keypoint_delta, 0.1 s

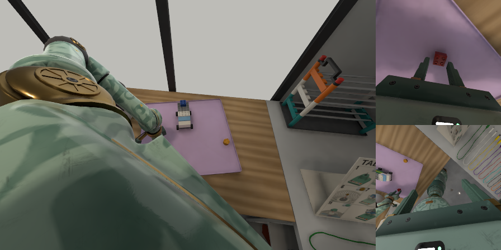R 346 164 71, 0 100 0, 68 0 -73, 110. L -144 637 314, 0 100 1, -50 -1 86, 43. Base. Head 47 56. Camera 685, 0 83 56, 100 0 0

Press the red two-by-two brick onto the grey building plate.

R500500500 L500500501501500499501500499 B500500500 E500500
